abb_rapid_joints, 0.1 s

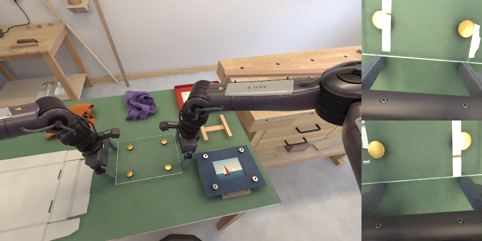R joints 93 15 -114 89 -56 9 -118, 466 18 18, -5 22 -98, 98 22 0, 110. L joints 101 69 -123 115 -57 1 -124, 410 264 18, 5 -22 -98, -98 -22 0, 110. Torso joints 716. Base. Head 2 50. Camera 133 5 602, 64 2 -77, 4 -100 0
T_ROB_R: MoveAbsJ [93.3,15.4,-113.5,89.1,-55.9,9.4,-117.8], vmax, fine, tool0;
T_ROB_R: g_MoveTo 110.0;
T_ROB_L: MoveAbsJ [100.6,68.6,-123.0,114.5,-56.6,1.2,-124.1], vmax, fine, tool0;
T_ROB_L: g_MoveTo 110.0;
Set_torso [715.7];
Set_base [0.0,0.0,0.0];
Set_head [2.1,50.0];

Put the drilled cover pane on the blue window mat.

T_ROB_R: MoveAbsJ [93.2,14.9,-113.4,88.9,-55.9,9.3,-117.5], vmax, fine, tool0;
T_ROB_L: MoveAbsJ [100.4,67.8,-122.7,114.5,-56.4,1.1,-123.6], vmax, fine, tool0;
Set_base [-0.1,-0.2,0.0];
